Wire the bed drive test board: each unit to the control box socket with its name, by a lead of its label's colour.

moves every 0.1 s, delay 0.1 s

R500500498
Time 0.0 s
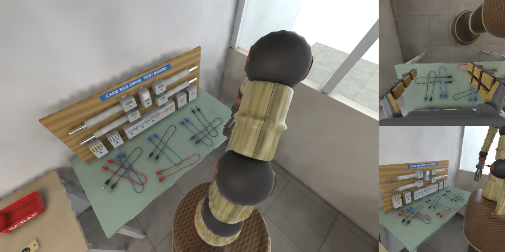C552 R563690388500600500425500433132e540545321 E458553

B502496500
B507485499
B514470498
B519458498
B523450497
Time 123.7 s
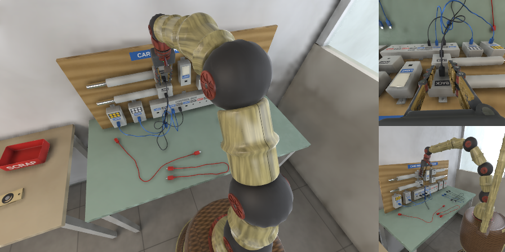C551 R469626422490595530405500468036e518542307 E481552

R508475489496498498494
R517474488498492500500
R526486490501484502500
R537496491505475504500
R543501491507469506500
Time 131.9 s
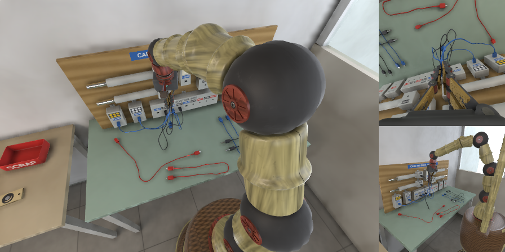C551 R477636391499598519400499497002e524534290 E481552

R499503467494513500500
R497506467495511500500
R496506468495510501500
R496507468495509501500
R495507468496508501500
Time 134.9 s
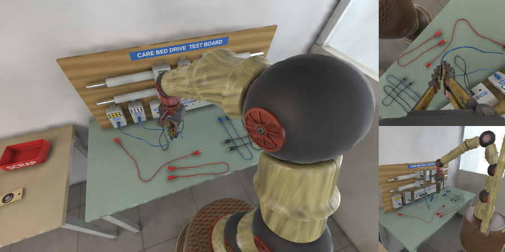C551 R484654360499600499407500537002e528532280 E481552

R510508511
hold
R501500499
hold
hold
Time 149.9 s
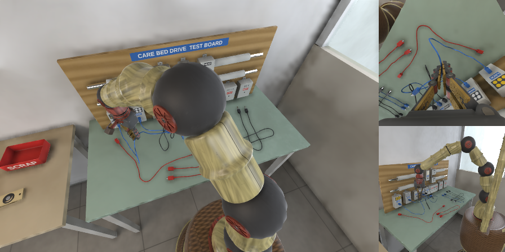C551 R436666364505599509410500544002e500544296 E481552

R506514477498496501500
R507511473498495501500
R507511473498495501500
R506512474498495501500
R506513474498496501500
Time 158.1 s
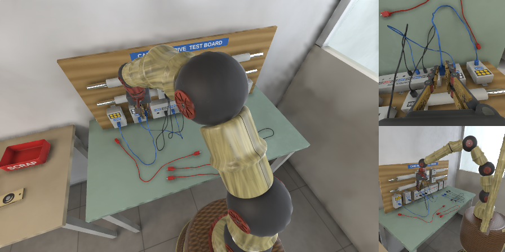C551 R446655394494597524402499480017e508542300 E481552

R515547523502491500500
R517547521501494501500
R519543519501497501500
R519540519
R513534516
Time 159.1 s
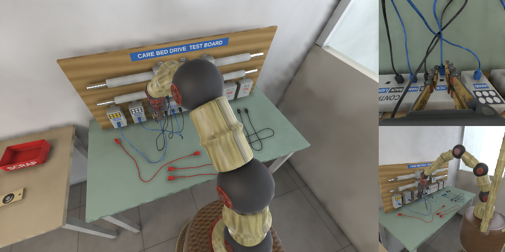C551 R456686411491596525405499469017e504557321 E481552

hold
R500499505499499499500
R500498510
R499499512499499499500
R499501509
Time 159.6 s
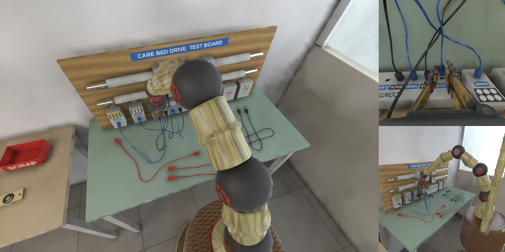C551 R456686413492597524405500469017e504558322 E481552

R498500510
R497500512
R496500515
R496500516
R496500515
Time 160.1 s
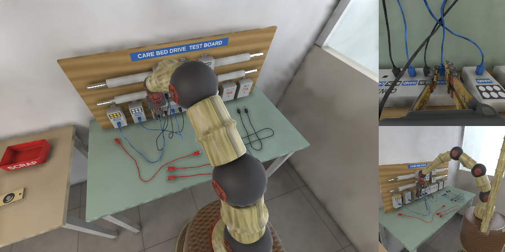C551 R454686418493597521405500468017e502561327 E481552

hold
R499500504
R501500498
R502499497
R502499497
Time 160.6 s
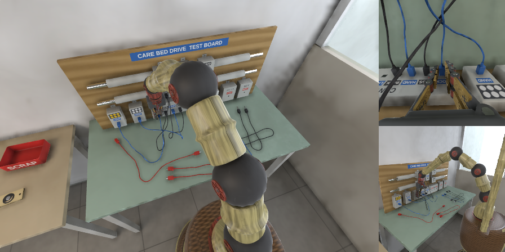C551 R454686418492597523405500468017e502561326 E481552

hold
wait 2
R502498499500500500519
R501498500
hold
R501499500
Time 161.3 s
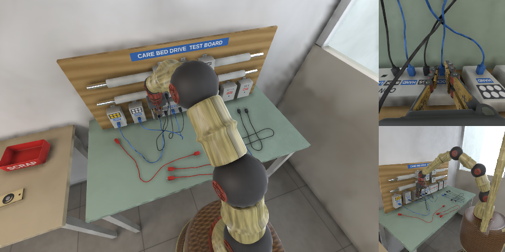C551 R455686417492597523405500468018e503561325 E481552

hold
hold
hold
hold
R502485492501500500500
R503471485502501501500
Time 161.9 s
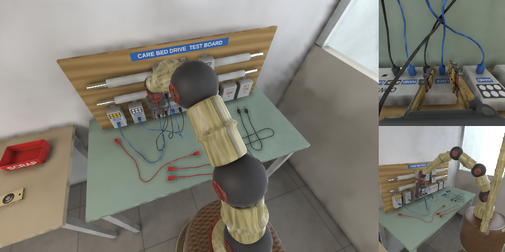C551 R454686418492597523405500468036e502561325 E481552

R501465478
R499473473500500500500
R498473463
R500469451
R507469441
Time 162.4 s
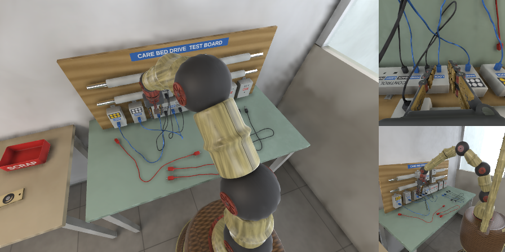C551 R454672406492596525405500468036e507550312 E481552

R514475438
R521482437
R525486437499501500500
R532488440
R540489447
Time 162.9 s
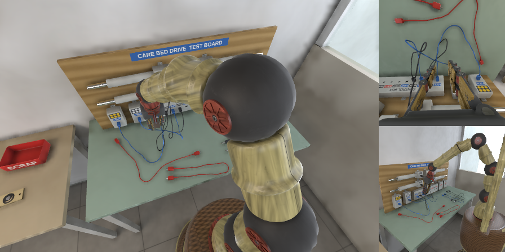C551 R461659375491596526405500468036e519536287 E481552

R552494466
R562499486
R567504505
R567505515
R567507521
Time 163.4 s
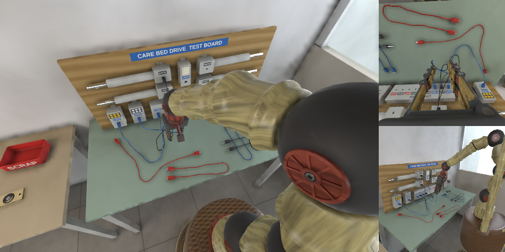C551 R486656362491596525405499469036e535532269 E481552

R567507523
R566510526
R563513529500501498500
R557519536
R550524541
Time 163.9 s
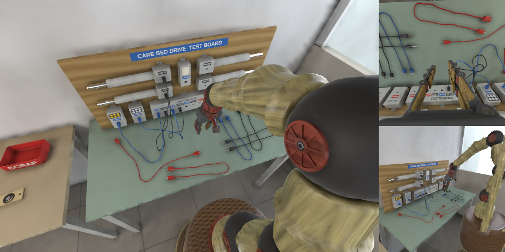C551 R519660374491596525405499469036e537533273 E481552

R544529547
R539532549501501499500
R536533551
R536534551
R535534551
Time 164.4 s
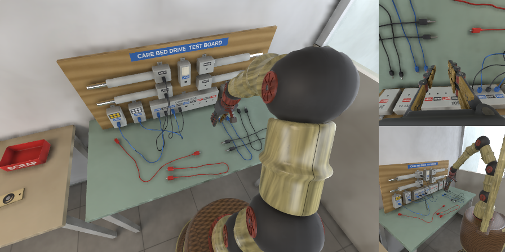C551 R540674397491597524405499469036e541540300 E481552

R533534548
R524535538
R513534526
R505523512
R502510504
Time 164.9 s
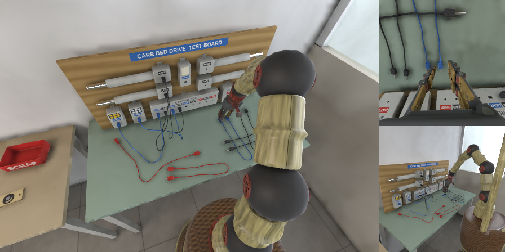C551 R553691417491597524405499470036e548554323 E481552

hold
hold
hold
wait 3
R499500499
hold
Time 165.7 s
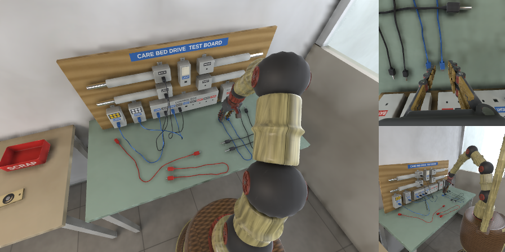C551 R554693419492597525405500470036e548556325 E481552

hold
hold
R499510503500499500500
R497519506
R496525507500498500500
R497521506
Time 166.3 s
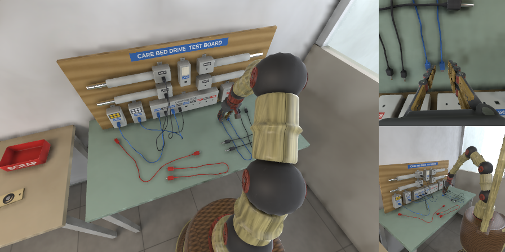C551 R553697420492597524405500469036e548558328 E481552

R498518504
R499515503
R499510501
hold
hold
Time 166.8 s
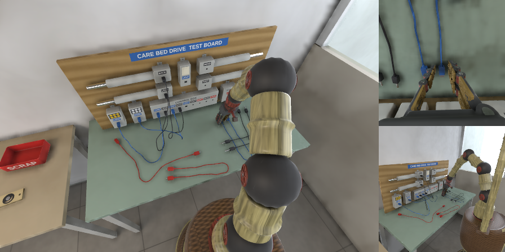C551 R552706422492597525405500468036e548564333 E481552

R500500499500500500464
hold
hold
hold
hold
hold
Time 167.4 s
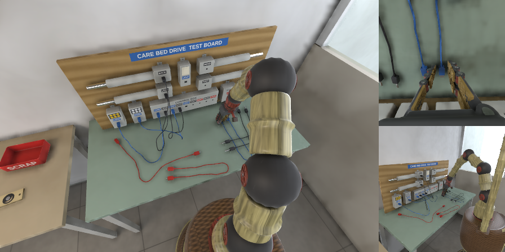C551 R552706422492597525405500468031e548564333 E481552

hold
hold
hold
hold
hold
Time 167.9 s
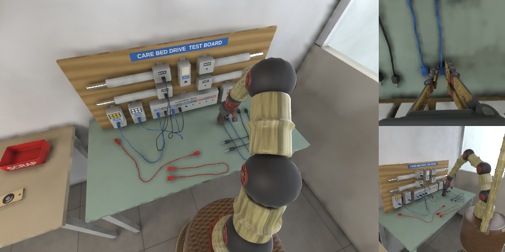C551 R552706422492597525405500468017e548564333 E481552

hold
R500485493
R499468488
R490454489
R478454493
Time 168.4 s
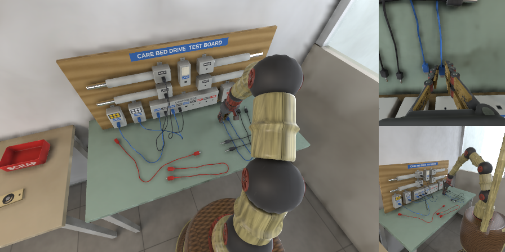C551 R552697420492596525405500468017e548560329 E481552

R466456497
R458461498
R450470498500501500500
R444481497
R441491497
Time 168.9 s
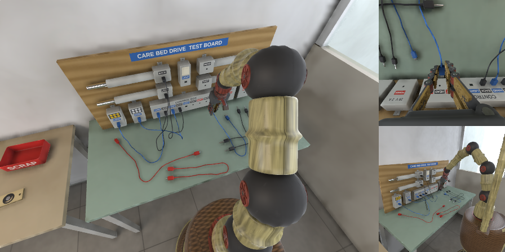C551 R535679419492597525405501468017e539549318 E481552

R442497497
R446502498
R453506500
R466513505
R479519511
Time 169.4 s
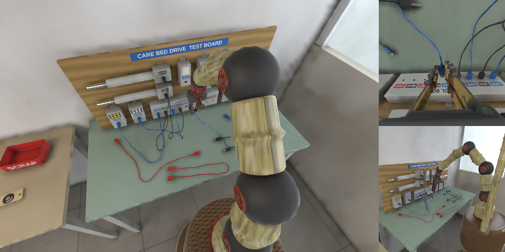C551 R505678419493597525405501469017e528549318 E481552

R489522515
R494520516
R497513510
hold
hold
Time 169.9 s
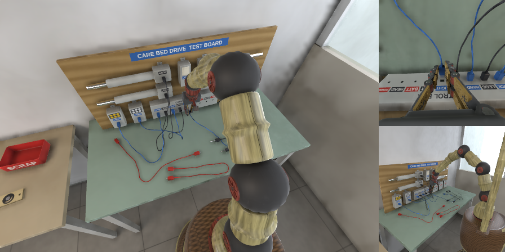C551 R500686425492597525405500469017e524556326 E481552

hold
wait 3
R501500500
hold
hold
R501500499500501501500
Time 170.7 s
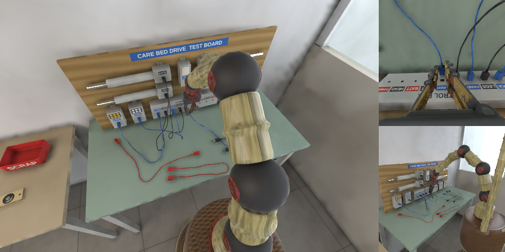C551 R500686425492597525405500469017e524556326 E481552

hold
R501500499500500500500
R500500500
R498500505499500499500
R496500510498500499500
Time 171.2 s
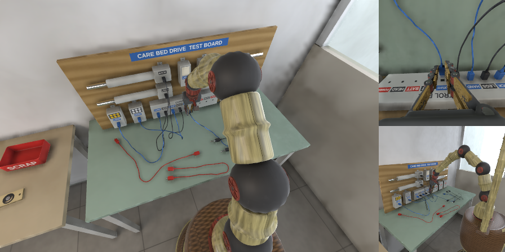C551 R500686425492597525405500469017e524556326 E481552

R496500511
R497500510499500500500
R497499510
R496500512
R495500514
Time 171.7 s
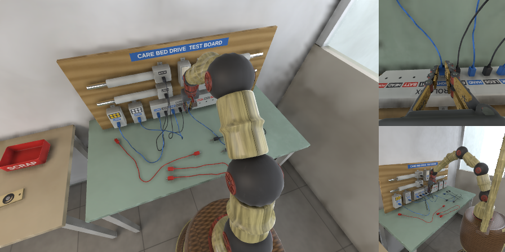C551 R498686430493597522405500469017e522560331 E481552

R495500516
R496500513
R497500511
R499499505
R501499499
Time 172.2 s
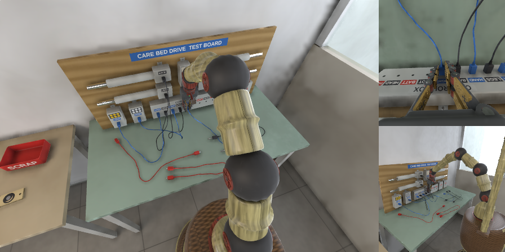C551 R497686434493598519405500469017e521562335 E481552

R501499498
hold
hold
hold
hold
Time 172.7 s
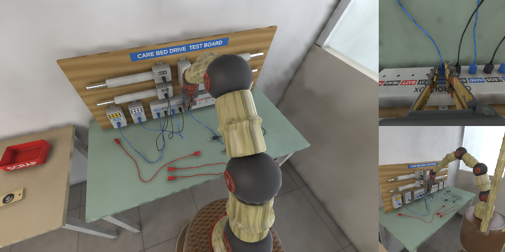C551 R498686432493597522405500469017e522561332 E481552

R500498499501500501519
R500498500
hold
hold
hold
hold
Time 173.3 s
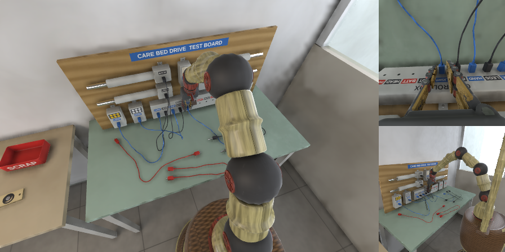C551 R497685433492597522405499469031e522561332 E481552

hold
hold
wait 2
R504487493501499500500
R508475487502497500500
R518471484502490501500
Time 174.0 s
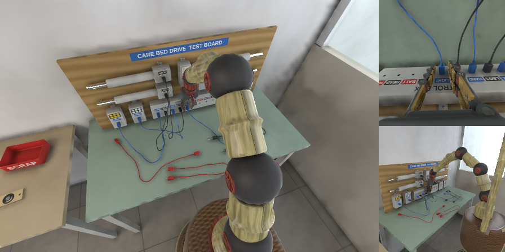C551 R498686432492597522405499469036e523559331 E481552

R528480483501481501500
R539487481500472500500
R544489477500466500500
R546495473499463500500
R545502472499462500500
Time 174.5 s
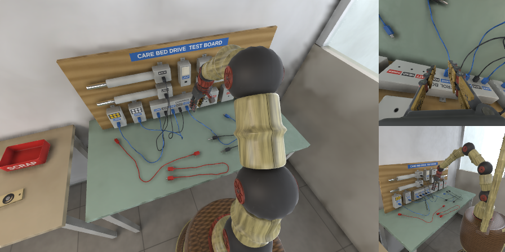C551 R513674422483596521423500436036e533551321 E481552

R542510470499462500500
R540516468500462500500
R538520466500462499500
R537523465500462499500
R534523468500465499500
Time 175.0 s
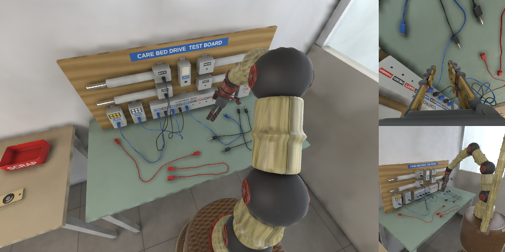C551 R534679407474596506479500402036e544551319 E481552

R530524471499469499500
R518526479499477499500
R508528486500486499500
R502520493500494499500
R500508497500498500500
